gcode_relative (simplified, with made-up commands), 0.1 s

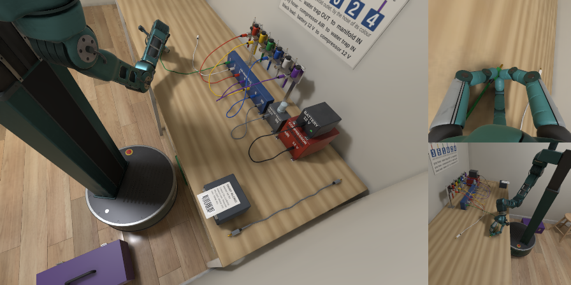R 122 613 780, 8 76 -64, 90 23 38, 5, tips 0 -13 150, 7 4 147, -10 6 148. Base. Camera 441 -419 1432, 3 55 -84, 99 9 9

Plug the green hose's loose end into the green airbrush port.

G91 G1 X0.0 Y0.0 Z0.0 A0.0 B0.0 C0.0 S1.4
M100 (thumb) 0.0 2.6 -1.2
M100 (index) -3.5 -2.3 -2.2
M100 (middle) 3.3 -2.2 -2.2
